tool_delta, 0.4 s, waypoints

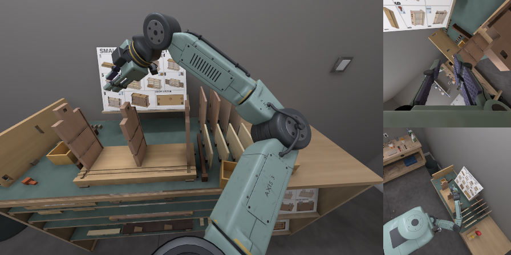R -264 136 430, -81 53 24, 25 69 -68, 30. Base. Camera 509, 0 61 80, 100 0 0

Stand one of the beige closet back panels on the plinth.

R498500501500500500500 B518474500
